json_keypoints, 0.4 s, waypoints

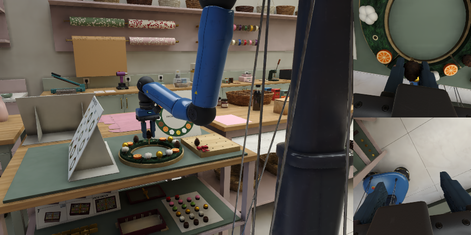R 554 -414 210, 0 0 -100, 0 -100 0, 94. L 368 444 132, 1 -1 -100, 33 -94 1, 28. Base. Camera -683 404 466, 97 -8 -24, -9 -100 -1
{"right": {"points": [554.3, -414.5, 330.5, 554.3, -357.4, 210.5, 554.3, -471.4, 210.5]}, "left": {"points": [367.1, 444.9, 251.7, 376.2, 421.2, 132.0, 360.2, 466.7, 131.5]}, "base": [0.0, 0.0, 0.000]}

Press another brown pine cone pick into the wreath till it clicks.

{"right": {"points": [554.4, -414.4, 330.4, 554.4, -357.5, 210.4, 554.4, -471.5, 210.4]}, "left": {"points": [353.5, 525.9, 234.7, 357.2, 516.4, 114.7, 350.7, 535.3, 114.7]}, "base": [-0.1, -0.1, 0.000]}
